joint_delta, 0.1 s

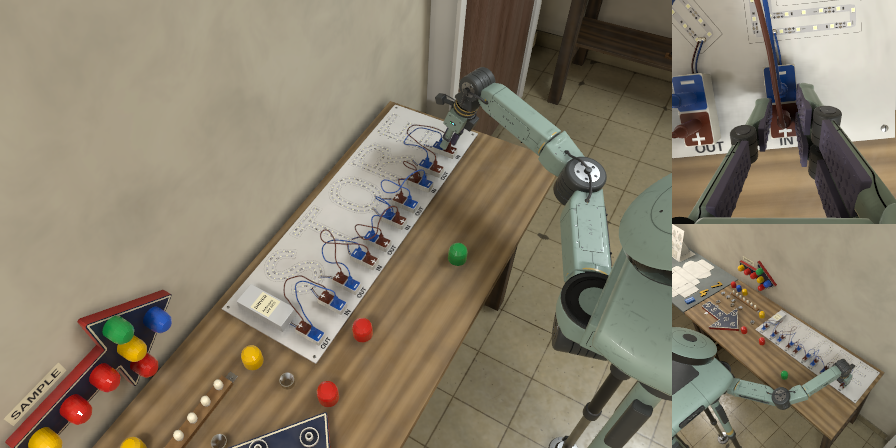R joints 74 96 -81 56 -87 84 -11, 756 -482 862, 29 -3 -96, -11 -99 0, 20. Torso joints 569. Base. Camera 250 716 2102, 39 -49 -78, -84 -54 -8

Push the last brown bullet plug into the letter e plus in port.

R501501501501501502500505
